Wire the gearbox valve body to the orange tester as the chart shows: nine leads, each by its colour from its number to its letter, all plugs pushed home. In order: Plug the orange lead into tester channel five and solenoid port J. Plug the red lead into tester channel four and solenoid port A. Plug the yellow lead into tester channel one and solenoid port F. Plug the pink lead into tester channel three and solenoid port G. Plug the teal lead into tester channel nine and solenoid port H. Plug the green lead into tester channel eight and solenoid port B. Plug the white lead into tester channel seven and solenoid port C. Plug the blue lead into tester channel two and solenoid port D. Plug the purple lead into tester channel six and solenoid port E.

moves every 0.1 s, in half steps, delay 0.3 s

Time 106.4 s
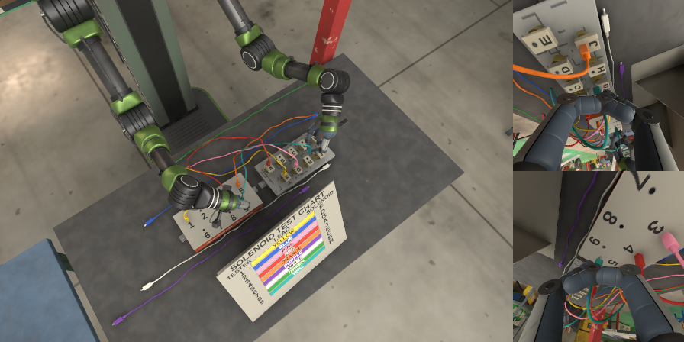C567 R493764327535590525409526533000t500486646i512479598m488507642e410740388 L556761374471590468527476407000t500512645i512522598m488492643e508744464

hold
hold
hold
hold
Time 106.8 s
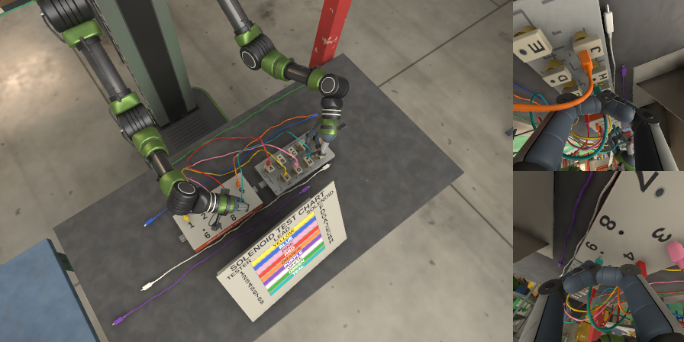C567 R493768327539588527411529534000t500486646i512479598m488507642e408742389 L556766374468588465528474408000t500512645i512522598m488492643e508746466

R498498504
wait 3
R500500504498500498500 L498502500504500504500
R500504506496500496500 L500506500506500506500
R500508506 L500512500506500506500
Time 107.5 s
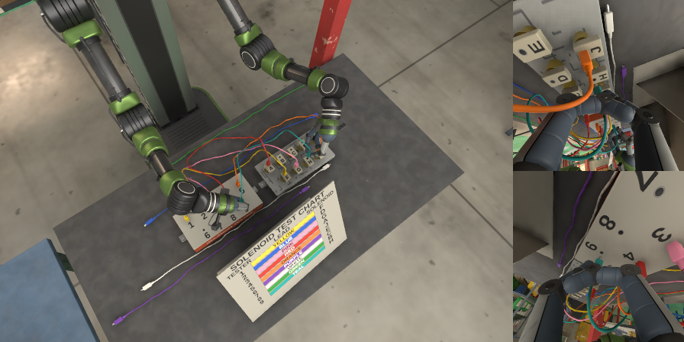C567 R493768327539588527411529534000t500486646i512479598m488507642e408742389 L556766374469588465528473408000t500512645i512522598m488492643e508746466

R498512504 L500514502
R498514502498500498500 L498514502
R498514502 L498514502
R498514502 L496514500
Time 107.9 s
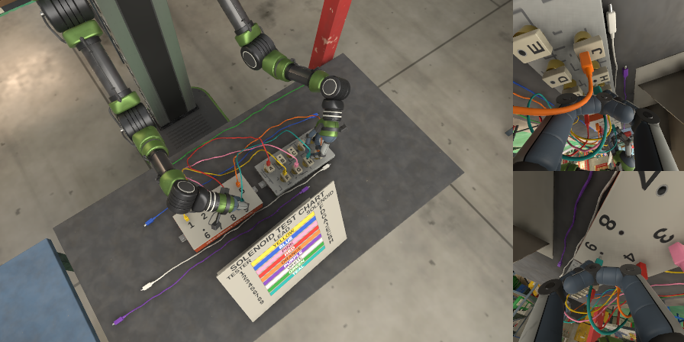C567 R493769328540588526411531533000t500486646i512479598m488507642e408743390 L556767373466588467529477407000t500512645i512522598m488492643e508745465

R498512502 L496512500
L496510500
R500508502
hold
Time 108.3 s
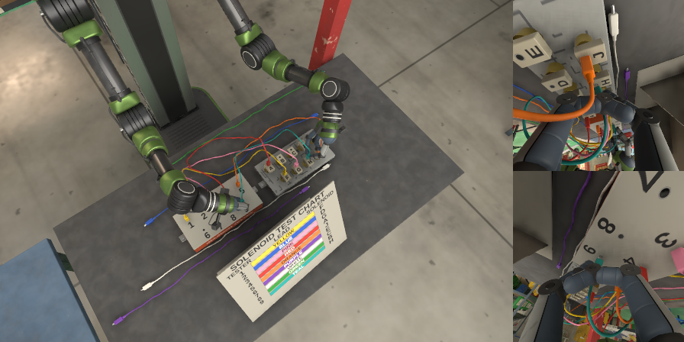C567 R493771328541588525411532533000t500486646i512479598m488507642e407744390 L556769374466588467529477407000t500512645i512522598m488492643e508745466

hold
R498510502502500498500 L496512502
R498516502506500496500 L496516500
R498520502 L496520500
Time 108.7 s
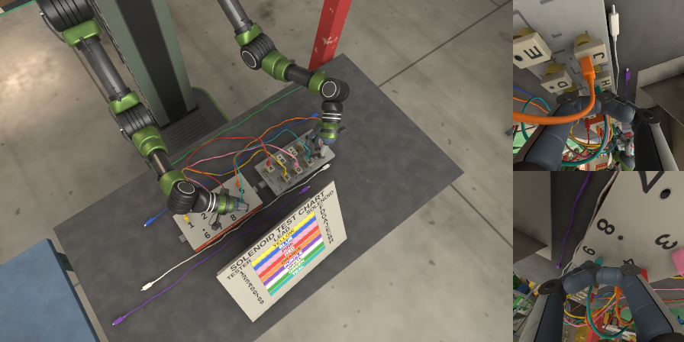C567 R493772328541587525411532533000t500486646i512479598m488507642e407744390 L556770373466588467529477407000t500513644i512522598m488493642e508745466

R498524502 L496524500
hold
R500518504
R500510504 L496512500
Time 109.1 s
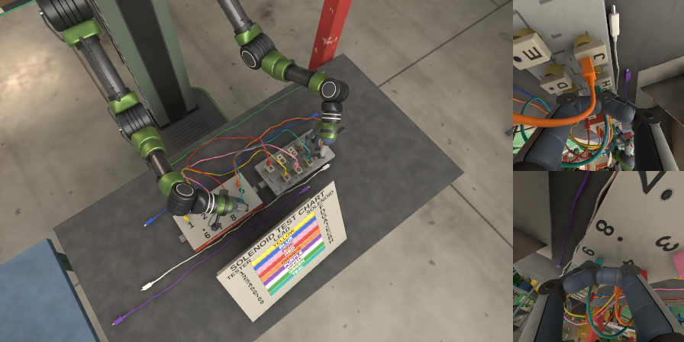C567 R493772328543586527412534534000t500486646i512479598m488506642e407744390 L556770373466588467529476407000t500513644i512522598m488493642e508745466

R500506504 L496508500
L496506500
hold
hold
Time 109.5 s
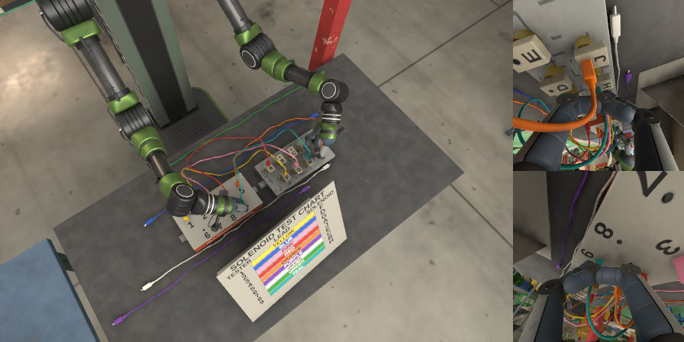C567 R493774328543586527412534534000t500486646i512479598m488506642e407744390 L556771374466588467529476407000t500512644i512522598m488492642e508745466

Lt500504500m500497500
Lt500511500m500492500
Lt500512500m500493499
Lt500510500m500492499
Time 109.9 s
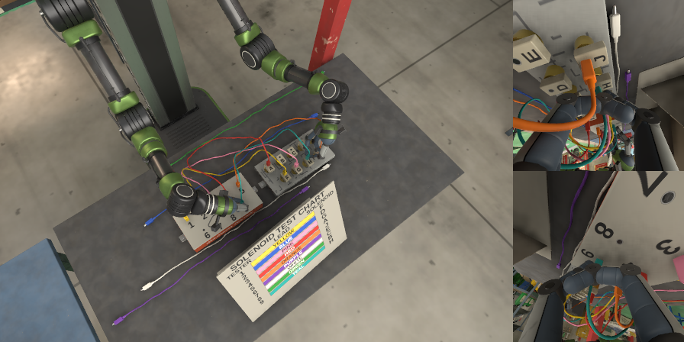C567 R493773328543586527412533534000t500486646i512479598m488506642e407744390 L556771373466588467529477407000t500512644i512522598m488492642e508745466

Lt500500501m500493503
Lt500496501m500497503
Lt500495501m500501503
Lm500501503
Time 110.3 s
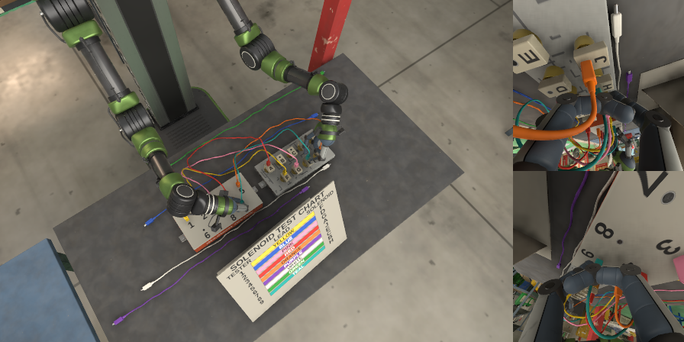C567 R493773327543586528412533534000t500486646i512479598m488506642e407744390 L556772373466588467529477407004t500524644i512522598m488484641e508746466

hold
hold
hold
hold
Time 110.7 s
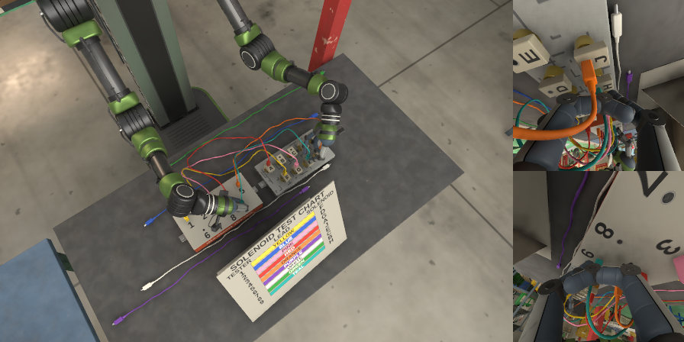C567 R493773328543586528412533534000t500486646i512479598m488506642e407744390 L556772373466588467529477407001t500520645i512522598m488482646e508746466

hold
Rt500489499m500509500
Rm500507499
Rt500490498m500507498
Rt500495500m500511502
R498496502t500502501m500506504
Rt500505501m500501503
Rm500499503
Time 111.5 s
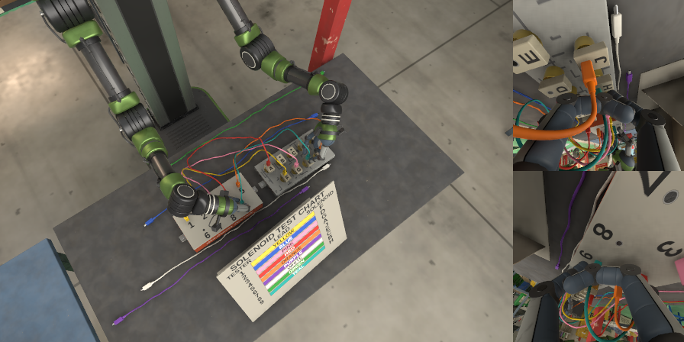C567 R493775328543586528412533534002t500477645i512479598m488512640e407744390 L556772373466588468529477407001t500519645i512522598m488482647e508746466

Rm500500503
hold
Rt500501500
hold
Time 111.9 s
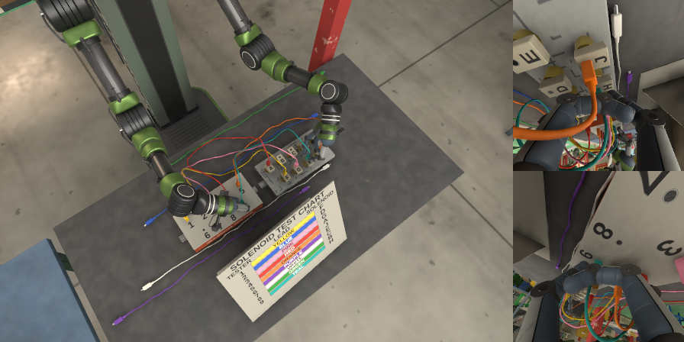C567 R493774328543586528412533534001t500480645i512479598m488517645e407744391 L556772373466588467529477407001t500519645i512522598m488482647e508746466

hold
R498492496 L494490498
R496482492 L490478494500498500500
R492462484 L486452488
R488440484 L486428488500496500500
R486410488 L498402498500498498500
R486386496 L510388512500500500500
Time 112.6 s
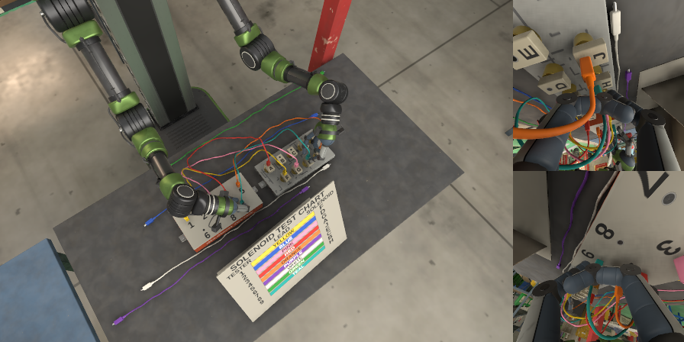C567 R493773327543586528412533534000t500481645i512479598m488518647e407744390 L555771373466588467530477407001t500519645i512522598m488482647e508746466

R486378504 L524388524500506498500
R488388508 L528400526500508498500
R492414508 L520422522500504500500
R494444506 L510446516500500502500
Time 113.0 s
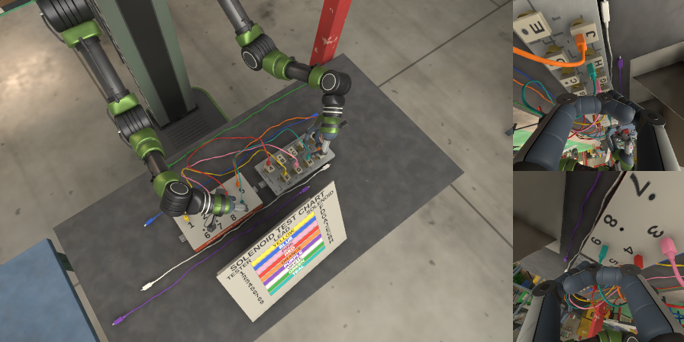C567 R491759325543586527412533534000t500481645i512479598m488518647e407741387 L555756372467588467530477408001t500519645i512522598m488482647e509743463

R496470502 L502470510
R496486502
hold
hold
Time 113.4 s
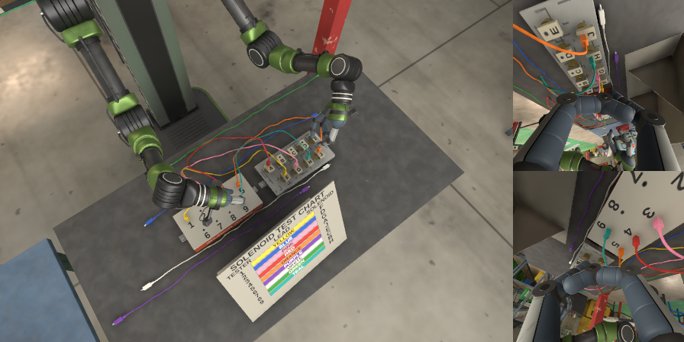C567 R490746326543586527412533534000t500481645i512479598m488518647e408738385 L558744376466588468529477407001t500519645i512522598m488482647e514738462

hold
R494496506498500502500 L498496508502500496500
R488494512496500506500 L500494518504502492500
R476492522490502514500 L502492538508504484500
R464490534486502520500 L504492558514504478500
R450490548480504528500 L504492582520504470500
